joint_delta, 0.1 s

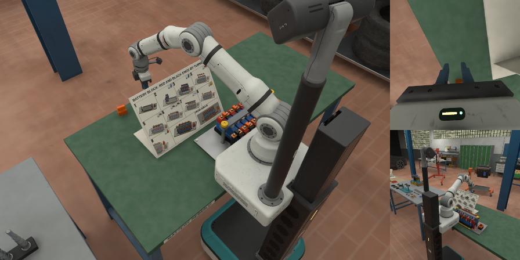R joints -11 57 69 0 55 116, 725 131 105, -1 0 -100, -97 25 1, 29. Torso joints 592. Base. Camera -297 678 1117, 49 -42 -76, -65 -76 -1

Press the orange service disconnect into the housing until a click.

R446558395500546536500 B500500500
